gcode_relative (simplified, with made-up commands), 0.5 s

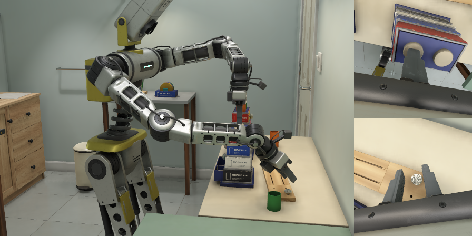R 670 -113 77, 47 47 -74, 71 -70 0, 31. L 466 39 217, 1 -1 -100, 19 -98 1, 0. Base. Camera 813 -1464 577, -36 91 -22, 93 37 -2

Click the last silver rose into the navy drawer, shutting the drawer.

T1 G91 G1 X0.4 Y-1.0 Z-33.9 A0.1 B-0.1 C-0.1 S35.5
T2 G91 G1 X0.0 Y0.0 Z0.0 A0.0 B0.0 C0.0 S0.4
